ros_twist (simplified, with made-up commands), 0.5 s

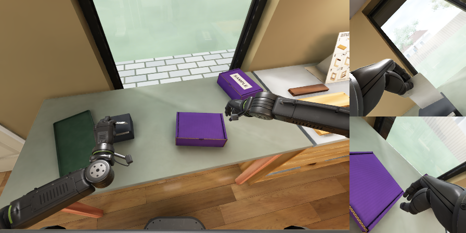R 526 -236 1007, 2 1 -100, 98 20 2, 14, tips 13 26 105, 18 52 105, 3 53 105, -11 53 102, -23 55 92. L 464 238 1041, 80 13 -58, -58 -9 -81, 0, tips 13 -36 103, 18 -44 106, 4 -46 104, -10 -41 101, -23 -42 92. Base. Head 0 52. Camera 128 0 1519, 61 0 -79, 0 -100 0

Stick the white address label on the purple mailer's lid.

right_twist: {linear: {x: 0.000, y: 0.000, z: 0.000}, angular: {x: 0.00, y: 0.00, z: 0.00}}
right_gripper: {position: 0.013}
right_thumb: {thumb_x: 0.000, thumb_y: 0.000, thumb_z: 0.000}
right_index: {index_x: 0.000, index_y: 0.000, index_z: 0.000}
right_middle: {middle_x: 0.000, middle_y: 0.000, middle_z: 0.000}
right_ring: {ring_x: 0.000, ring_y: 0.000, ring_z: 0.000}
right_little: {little_x: 0.000, little_y: 0.000, little_z: 0.000}
left_twist: {linear: {x: 0.035, y: -0.142, z: 0.008}, angular: {x: -0.01, y: -0.01, z: -0.88}}
left_gripper: {position: 0.000}
left_thumb: {thumb_x: 0.000, thumb_y: 0.000, thumb_z: 0.000}
left_index: {index_x: 0.000, index_y: 0.000, index_z: 0.000}
left_middle: {middle_x: 0.000, middle_y: 0.000, middle_z: 0.000}
left_ring: {ring_x: 0.000, ring_y: 0.000, ring_z: 0.000}
left_little: {little_x: 0.000, little_y: 0.000, little_z: 0.000}
cmd_vel: {linear: {x: 0.000, y: 0.000}, angular: {z: 0.000}}
head: {pan: 0.00, tilt: 0.00}
